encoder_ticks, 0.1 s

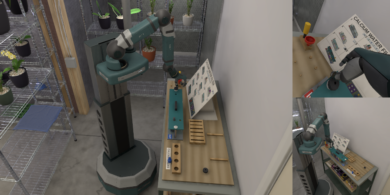R joints -70 56 123 -37 0, 202 442 144, 1 2 -100, 34 94 2, 18, tips 26 25 124, 15 71 125, 7 43 74. Torso joints 880. Base. Camera 1232 -624 1236, -63 45 -63, 60 80 -3
1249,2681,3449,1629,2051,18,26,25,124,15,71,125,7,43,74,880,0,0,2048

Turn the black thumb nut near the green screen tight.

1269,2682,3458,1619,2048,15,15,28,124,15,71,125,7,43,74,880,0,0,2048
